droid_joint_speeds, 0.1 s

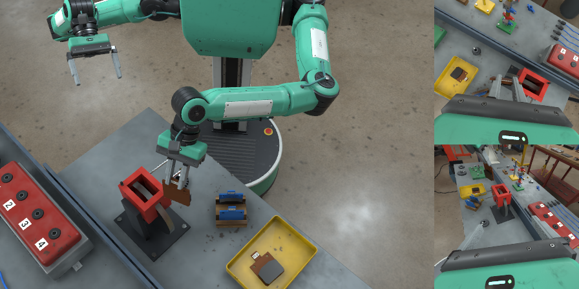R joints -4 68 42 142 -95 75 3, 441 -357 375, 77 36 -53, 53 -82 22, 110. L joints 94 4 -72 68 -114 86 43, 745 -82 350, 48 -16 -86, -31 -95 0, 24. Torso joints 625. Base. Camera 1219 79 1228, -56 -7 -83, -11 99 0

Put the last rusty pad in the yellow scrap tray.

[0.00, 0.00, 0.00, 0.00, 0.00, 0.00, -0.01, 0.00, -0.12, 0.40, -0.12, 0.41, -0.30, 0.09, 0.69, 0.99, 0.000, 0.000, 0.000, 0.00]
